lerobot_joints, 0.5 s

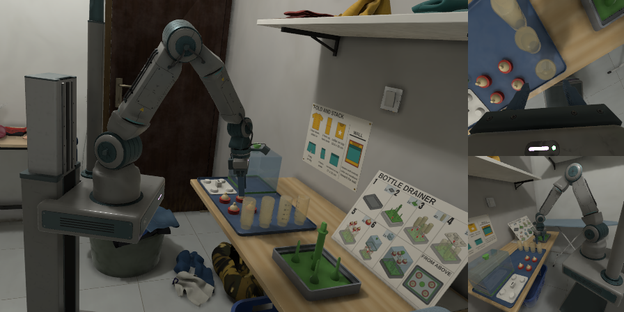R joints 15 23 41 126 -37 32 -123, 462 131 149, 17 -1 -99, -6 -100 0, 66. Torso joints 512. Base. Camera 421 -1071 625, 0 96 -29, 99 4 12
{"j1.pos": 15.5, "j2.pos": 22.8, "j3.pos": 41.1, "j4.pos": 126.5, "j5.pos": -37.1, "j6.pos": 32.2, "j7.pos": -123.4, "grip.pos": 60, "t1.pos": 512.1, "forward.pos": 0.0, "left.pos": 0.0, "turn_left.pos": 0.0}

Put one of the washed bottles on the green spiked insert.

{"j1.pos": 11.9, "j2.pos": 28.6, "j3.pos": 36.0, "j4.pos": 123.8, "j5.pos": -42.9, "j6.pos": 30.0, "j7.pos": -120.2, "grip.pos": 60, "t1.pos": 512.0, "forward.pos": 0.0, "left.pos": 0.0, "turn_left.pos": 0.0}
